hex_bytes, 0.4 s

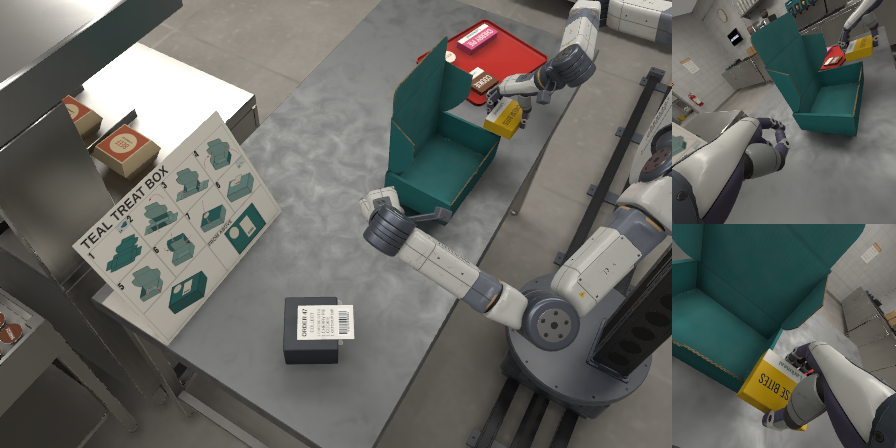R 425 1046 1082, 0 100 0, -82 0 57, 70, tips 16 1 125, 20 87 125, 3 86 125, -13 86 122, -28 85 109. L 116 1013 733, 14 97 20, 17 17 -97, 0, tips 33 -78 94, 29 -110 121, 6 -40 64, -10 -37 59, -22 -38 54. Base. Camera 2010, 0 81 58, 100 0 0

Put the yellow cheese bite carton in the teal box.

C349558178008008006D3800800800800800800800800800800800800800800800800800800800800800FFF800800800800800800800800800800800800800800800800800800
